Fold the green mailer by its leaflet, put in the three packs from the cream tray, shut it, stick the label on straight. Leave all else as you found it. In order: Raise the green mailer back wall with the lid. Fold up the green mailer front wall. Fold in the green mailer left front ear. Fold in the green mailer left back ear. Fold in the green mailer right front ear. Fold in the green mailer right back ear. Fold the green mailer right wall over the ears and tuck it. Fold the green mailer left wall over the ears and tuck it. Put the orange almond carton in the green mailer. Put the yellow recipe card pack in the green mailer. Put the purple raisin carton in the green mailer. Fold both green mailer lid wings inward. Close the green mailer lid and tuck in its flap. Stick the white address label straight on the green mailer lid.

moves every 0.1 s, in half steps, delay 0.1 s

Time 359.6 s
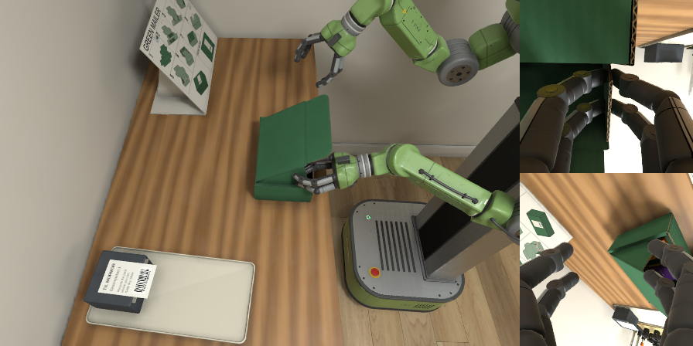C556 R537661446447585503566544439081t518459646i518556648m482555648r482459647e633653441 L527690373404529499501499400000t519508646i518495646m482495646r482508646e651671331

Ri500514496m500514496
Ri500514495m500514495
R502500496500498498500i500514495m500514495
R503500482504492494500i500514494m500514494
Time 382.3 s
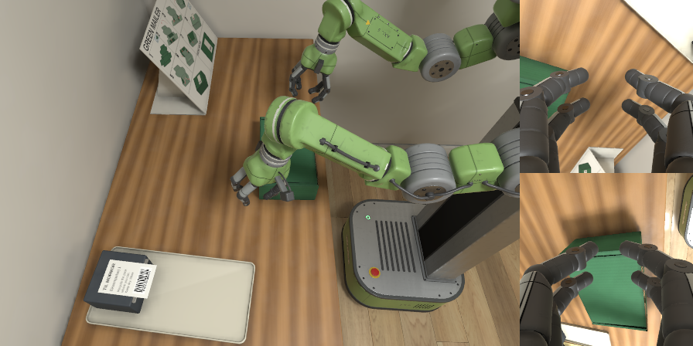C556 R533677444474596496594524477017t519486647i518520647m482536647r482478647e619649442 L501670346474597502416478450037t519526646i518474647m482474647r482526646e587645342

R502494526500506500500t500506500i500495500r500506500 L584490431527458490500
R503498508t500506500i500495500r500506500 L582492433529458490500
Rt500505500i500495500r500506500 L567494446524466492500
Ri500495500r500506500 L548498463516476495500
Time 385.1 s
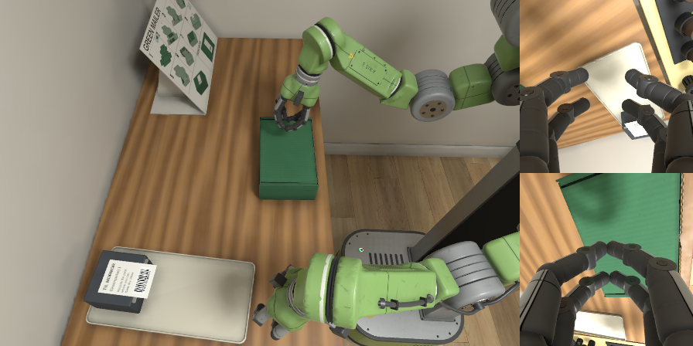C556 R516676401474597496594524475000t519494647i518507648m482509648r482495647e601649394 L508667281477596516443500418037t519526646i518474647m482474647r482526646e585647284

Rt500505498i500492497m500494497r500506497 B516558504
B515553504
B513546504
B511538503
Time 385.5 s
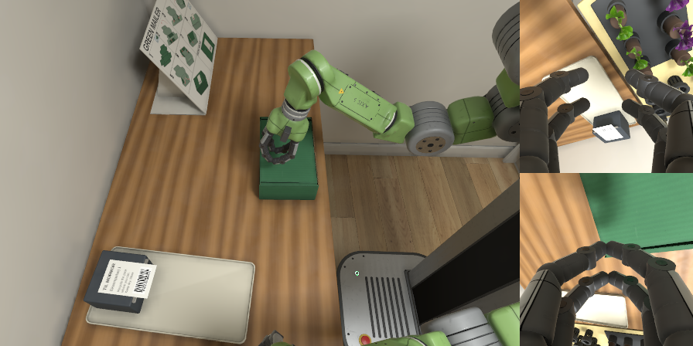C556 R508676375474597496594524476000t519494647i518506647m482508647r482496646e593649371 L501668255477596516444500417037t519526646i518474647m482474647r482526646e578647261

B509530502
Rt500504498r500505498 B506520501
B503510501
Ri500494497m500495498
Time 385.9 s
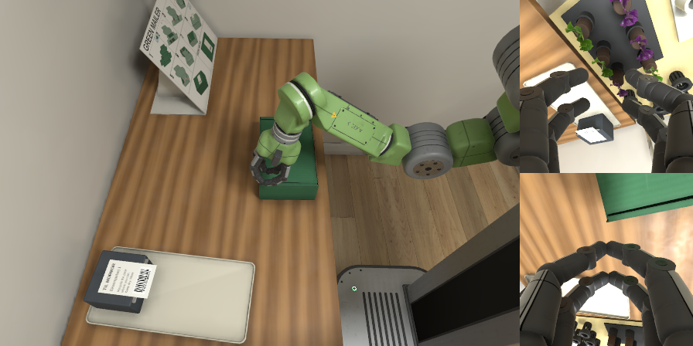C556 R504676363474597496594524477000t519494647i518506647m482508647r482496646e590649362 L498668243477596516444500417037t519526646i518474647m482474647r482526646e576647252

hold
Rm500496498
Rt500503498
Rr500504498
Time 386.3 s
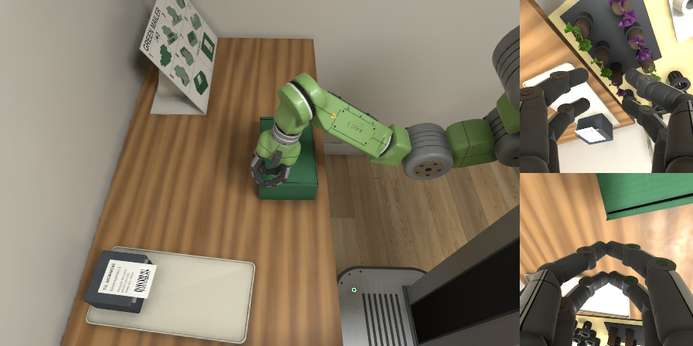C556 R504676364474596495594524477000t519494647i518506647m482508647r482496646e590649362 L498667244477596515444500417037t519526646i518474647m482474647r482526646e576647252

hold
hold
Ri500495498m500496498
hold
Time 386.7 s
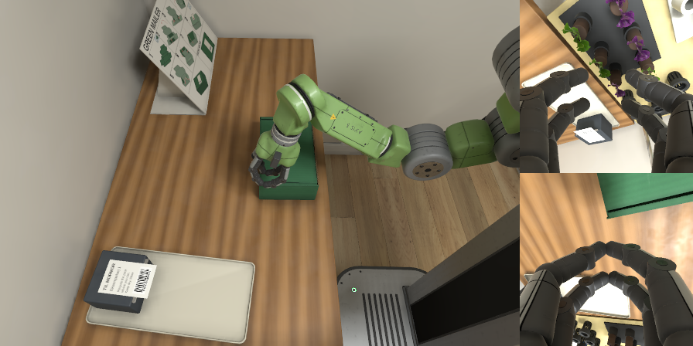C556 R504676363474597495594524477000t519494647i518506647m482508647r482496646e590649362 L498668243477596515444500417037t519526646i518474647m482474647r482526646e576647251

hold
Rt500503498m500496498 L492498520496508502500
L481496540492518506500e490496516
L467494565486530508500
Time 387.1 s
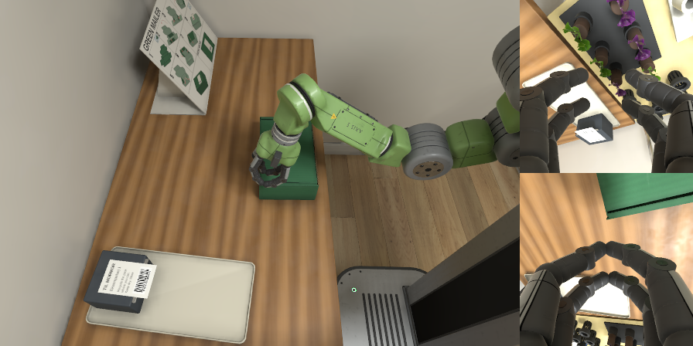C556 R504676364474597495594524477000t519494646i518506647m482509647r482496646e590648362 L496667246477596514441498419037t519526646i518474647m482474647r482526646e575647253

Ri500496498 L458490585482540512500
L454490597480544514500
L454490597480544514500
Rt500503499 L454492595480544512500
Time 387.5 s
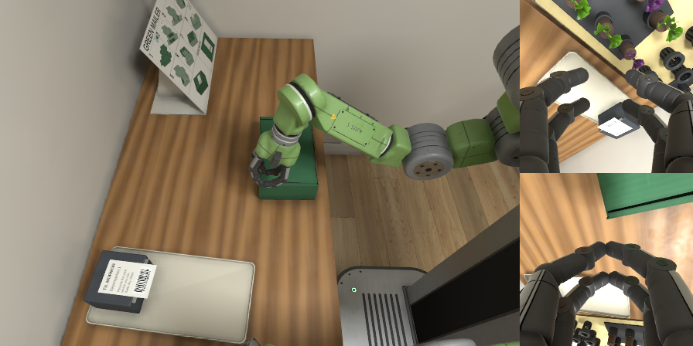C556 R504676364474597495594524477000t519494646i518506647m482509646r482496646e590648362 L487666263472596509422483440037t519526646i518474647m482474647r482526646e569646261

L452490595480544514500
Rm500496498 L454490595480544514500
L454490595480546514500
Rr500503498 L454492595482546514500
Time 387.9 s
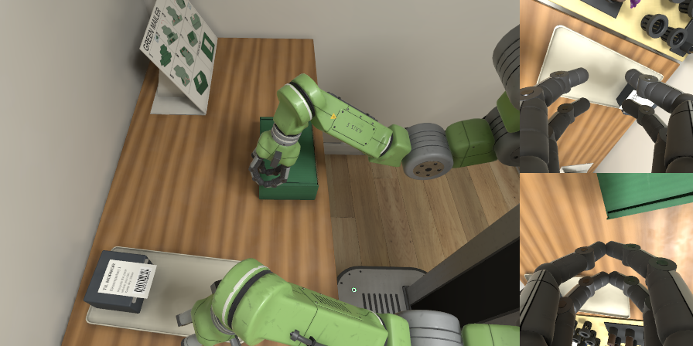C556 R504676364474597495594524477000t519493646i518506647m482509646r482496646e590648362 L477664283466594505409469472037t519526646i518474647m482474647r482526646e563644270

L452494591482544516500
L450502579484536522500e483492536
Rt500502498 L443516565487528530500e499508526
L437538539495518542500
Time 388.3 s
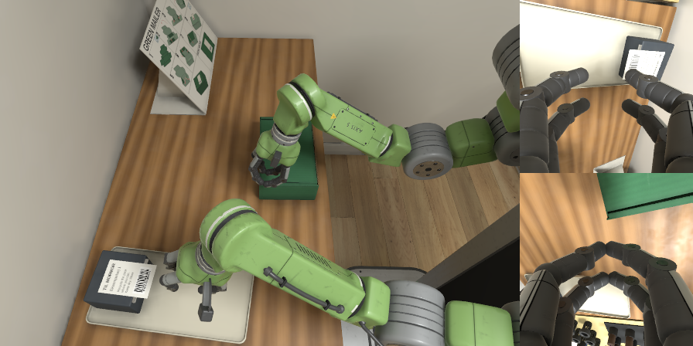C556 R504676364474597495594524477000t519493646i518506647m482509646r482496646e590648362 L465664302456590504410456503037t519526646i518474647m482474647r482526646e560642278

L432554517501508552500
L442552505505502548500
Rt500503499i500497498 L460538501507500538500
L480522498504500522500
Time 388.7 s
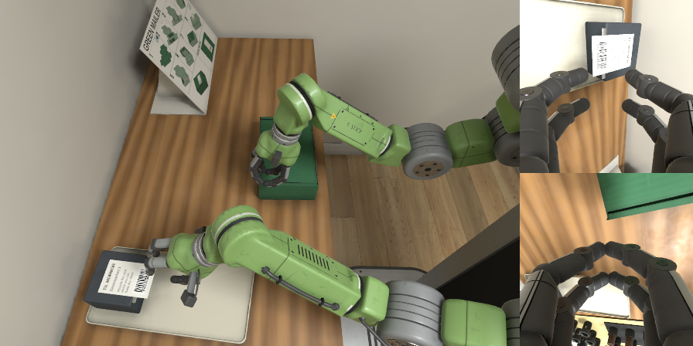C556 R504676364474596495594524477000t519493645i518506646m482509646r482496646e590649362 L451674307431572507429431509037t519526646i518474647m482474647r482526646e565652278

L494508496
hold
hold
Rm500497498
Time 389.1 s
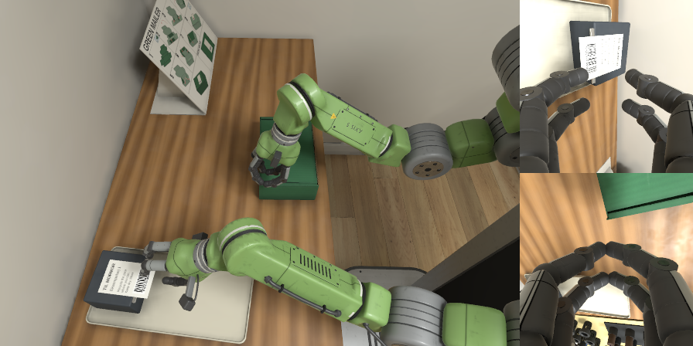C556 R504676364474597495594524477000t519493646i518506646m482509646r482496646e590649362 L449676307426567508433426508037t519526646i518474647m482474647r482526646e566654277

hold
L502498496
L502498496
L502498496
hold
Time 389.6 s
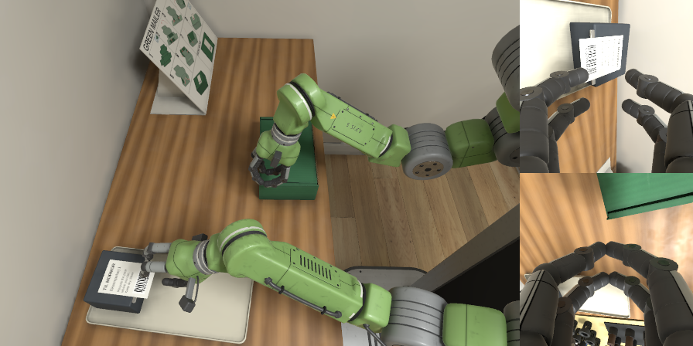C556 R504676364474597495594524477000t519493646i518506646m482509646r482496645e590649362 L449676306426567508433426508037t519526646i518474647m482474647r482526646e566654277

hold
hold
Rt500502499 L502512498502500510500
L502530498502500520500
L504552496503500530500
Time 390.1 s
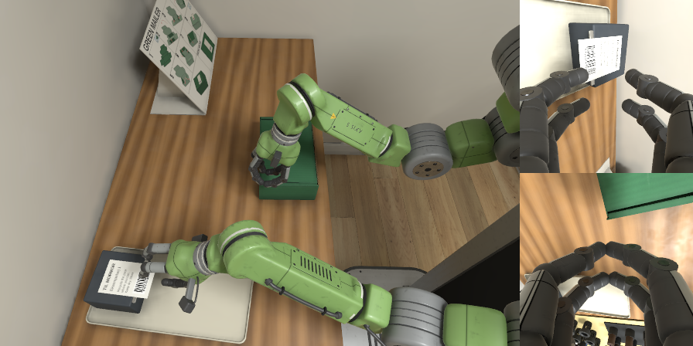C556 R504676364474597495594524477000t519493646i518506646m482509646r482496645e590649362 L449678306424564508436423507037t519526646i518474647m482474647r482526646e569657276

L504560494505500538500
Rm500496499 L504566494505500540500
L500560496505500538500
L492552498503500534500
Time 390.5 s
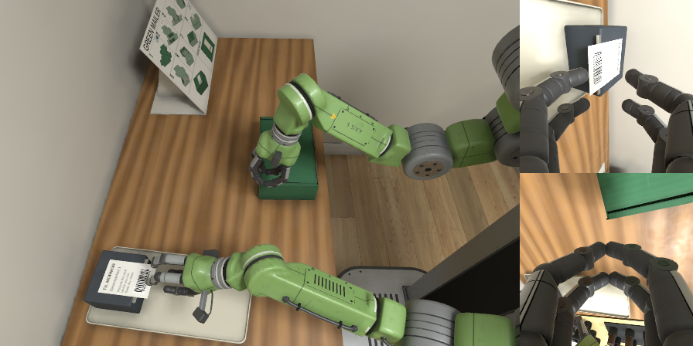C556 R504676364474596495594524477000t519493646i518506646m482509646r482496645e590649362 L449689305410543509458410505037t519526646i518474647m482474647r482526646e579665273

L486542500503500528500
L482528502502500520500
L482520504502502512500
L480508504502502506500
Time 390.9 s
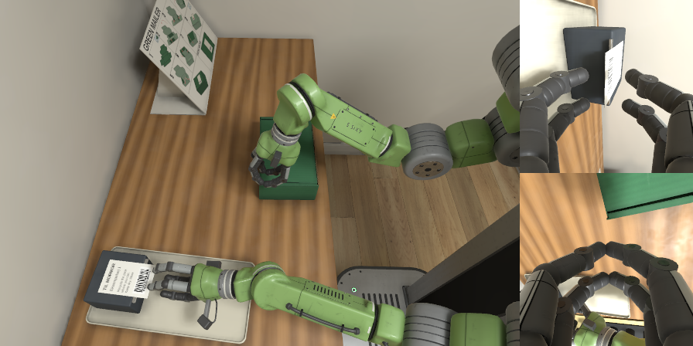C556 R504676364474597495594524477000t519493646i518506646m482509646r482496645e590649362 L445697305404526510474403503037t519526646i518474647m482474647r482526646e576666274

L480504500
L480498500
L482498500
L484498502
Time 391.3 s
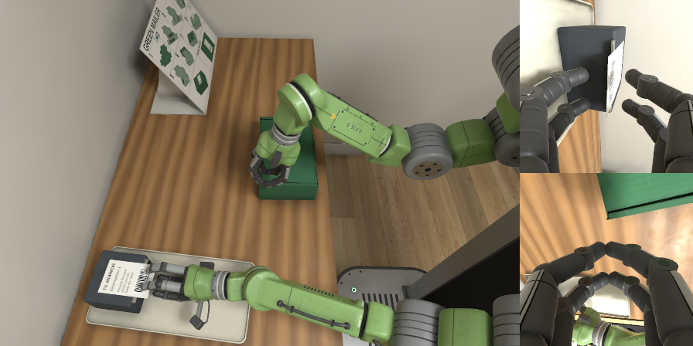C556 R504676364474596495594524477000t519493646i518506646m482509646r482496645e590649362 L441698306404524511476403503037t519526646i518474647m482474647r482526646e571664275

L488498500
hold
hold
hold
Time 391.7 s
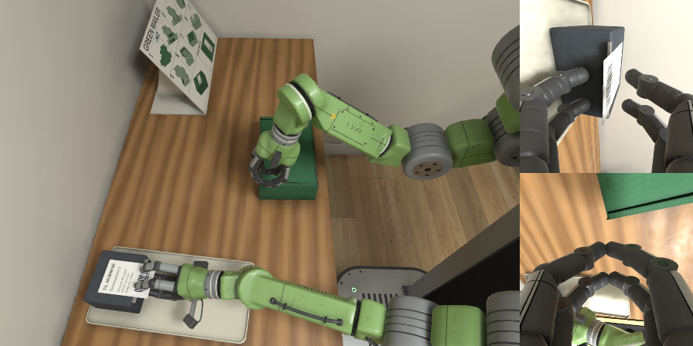C556 R504676364474597495594524477000t519493646i518506646m482509646r482496645e590649362 L438698306404525511476403503037t519526646i518474647m482474647r482526646e569663275

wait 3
L502498500
L502496502
hold
hold
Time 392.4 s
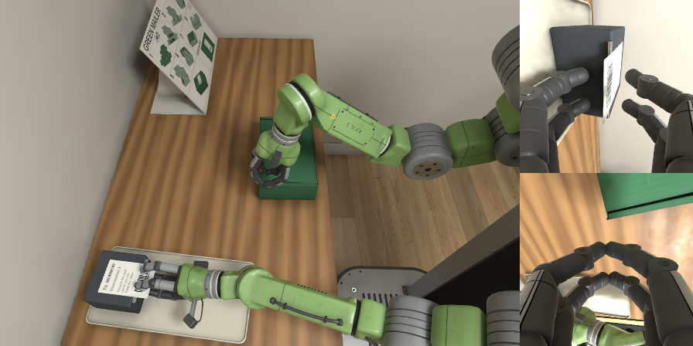C556 R504676364474597495594524477000t519493646i518506646m482509646r482496645e590649362 L438698307404525511476403503037t519526646i518474647m482474647r482526646e569663276

L502498498
hold
Lt500495500i500505500m500506500r500496500
hold
Lt500495500i500505500m500506500r500496500
Lt500495500i500505500m500506500r500496500
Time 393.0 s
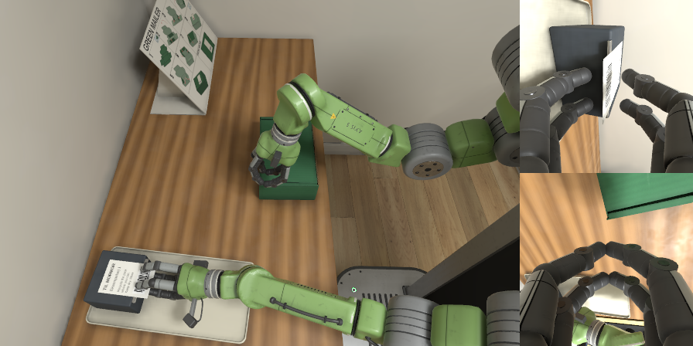C556 R504676364474597495594524477000t519493646i518506646m482509646r482496645e590649362 L438698307404525511476403503027t519522646i518478647m482479647r482523646e569663275

Lt500495500i500505500m500506500r500496500
Lt500495500i500505500m500506500r500496500
Lt500495500i500505500m500506499r500496500
Lt500495500i500505500m500506499r500496500
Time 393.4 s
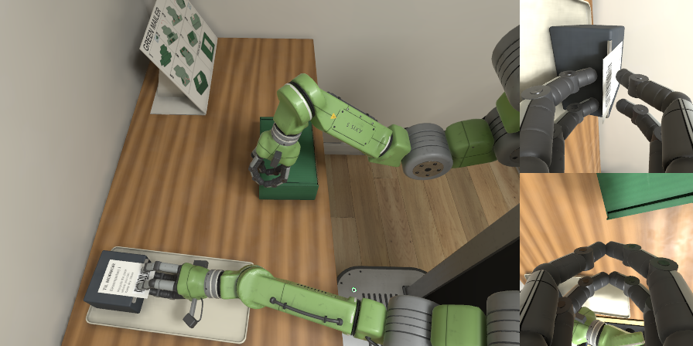C556 R504676364474597495594524477000t519493646i518506646m482509646r482496645e590649362 L438698307404525511476403503016t519515646i518484647m482486647r482518646e569663276

Lt500495500i500505500m500505500r500496500
Lt500495500i500505500m500505500r500496500
Lt500495500i500505500m500504500r500496500
Lt500495500i500505500m500505500r500496500
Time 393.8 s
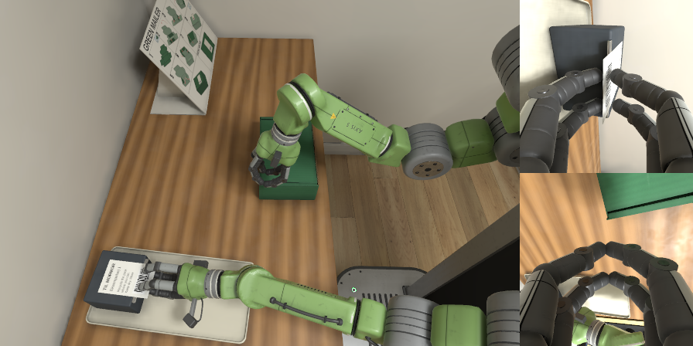C556 R504676364474597495594524477000t519493646i518506646m482509646r482496645e590649362 L438698307404525511476403503004t519509646i518489647m482491647r482514646e569663276

Lt500495500i500505500m500505500r500496500
Li500505500r500496500
Lt500501500m500502500r500495500
Li500501499r500498500
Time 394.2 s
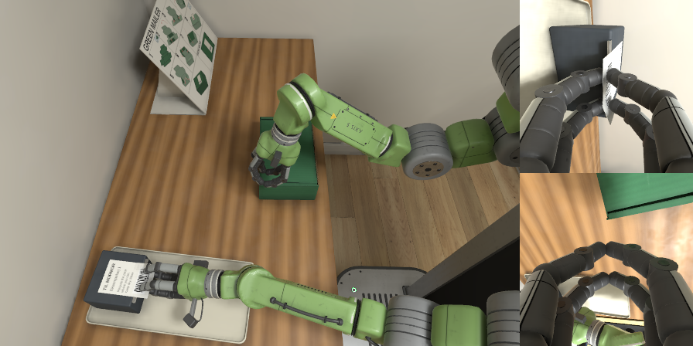C556 R504676364474596495594524477000t519493646i518506646m482509646r482496645e590649362 L438698307404524511476403503000t519507647i518493648m482494647r482510647e569663275

Lt500489495i500514493m500514493r500488495
Lt500479489i500525485m500526484r500477487
Lt500473484i500533478m500534476r500468479
Lm500533477r500470480
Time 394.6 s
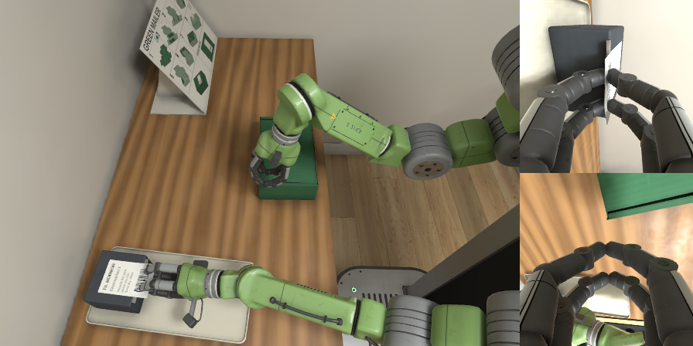C556 R504676364474597495594524477000t519493646i518506646m482509646r482496645e590649362 L438698307404524511476403503000t519506646i518495646m482496646r482507645e569663276

Lt500475485r500471481
Li500531479
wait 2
L504496498
L502490498500500496500
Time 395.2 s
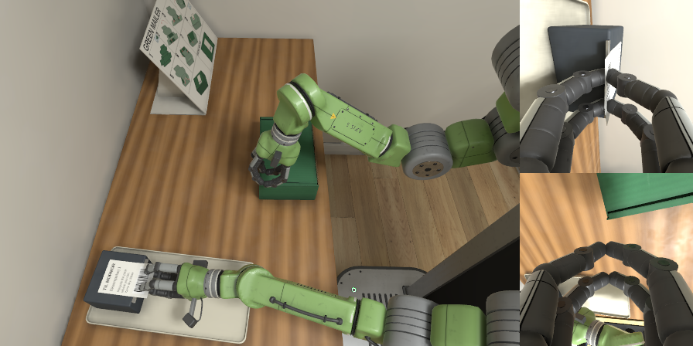C556 R504676364474597495594524477000t519493646i518506646m482509646r482496645e590649362 L438698307404524511476403503000t519505646i518495646m482497646r482507645e569663276

L500482498500498492500
L498476498500500490500
L498476500500500488500
L498474500500500488500
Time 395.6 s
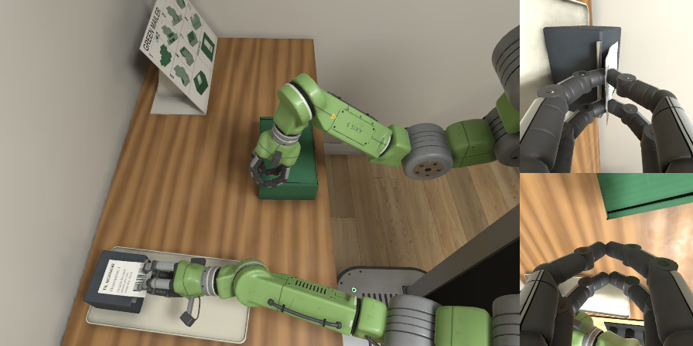C556 R504676364474596495594524477000t519493646i518506646m482509646r482496645e590649362 L438694306406531510469405503000t519505646i518495646m482497646r482507645e569661275

L494470500498500486500
L494470500498500484500
L492468502498502484500
L494468502498502486500
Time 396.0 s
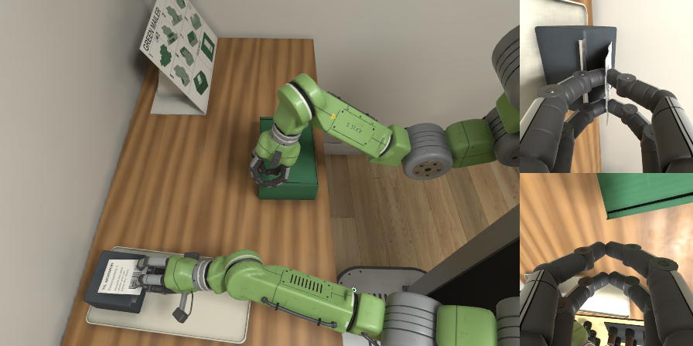C556 R504676364474597495594524477000t519493646i518506646m482509646r482496645e590649362 L436689307409541510459409505000t519505646i518495646m482497646r482507645e566658276

L496464500500500492500
L500462498
L508458498500500506500
L520458496500500514500
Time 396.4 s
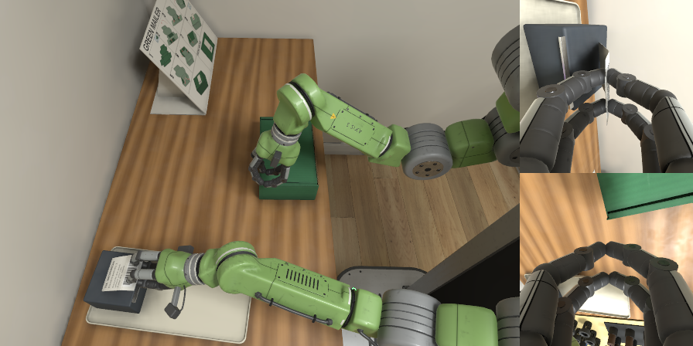C556 R504676364474597495594524477000t519493646i518506646m482509646r482496645e590649362 L436681307410543510457410505000t519505646i518495646m482497646r482507645e566656276

L548464493502500522500
L570468492505500526500
Rt500503499 L570476492503500524500
L552482493502500518500
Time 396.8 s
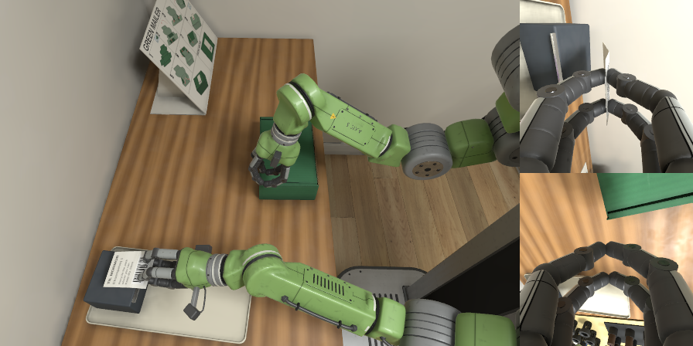C556 R504676364474597495594524477000t519493646i518506646m482509646r482496645e590649362 L447674306405529511472404503000t519505646i518495646m482497646r482507645e579664273

L528490495502500510500
hold
hold
Rt500502499 L502500500
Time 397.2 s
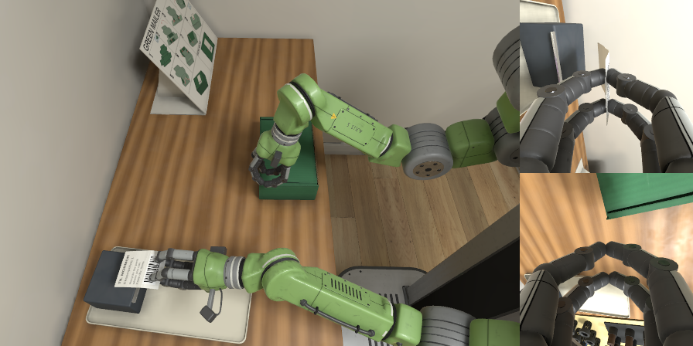C556 R504676364474597495594524477000t519493646i518506646m482509646r482496645e590649362 L451673305404525511476403502000t519505646i518495646m482497646r482507645e583665272

hold
hold
hold
hold
